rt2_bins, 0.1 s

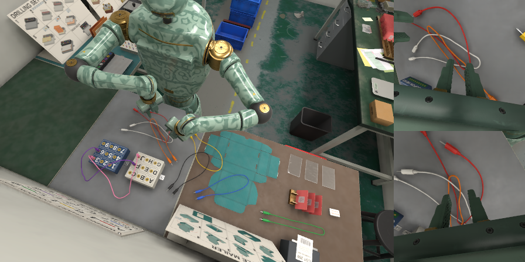R 363 13 91, 0 -1 -100, -87 50 0, 30. L 420 136 82, -11 -51 -86, 18 84 -52, 21. Base. Camera 760 351 875, -44 -11 -89, -36 93 6

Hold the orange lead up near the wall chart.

0 127 128 124 128 128 128 185 128 127 127 128 128 128 207 128 128 128
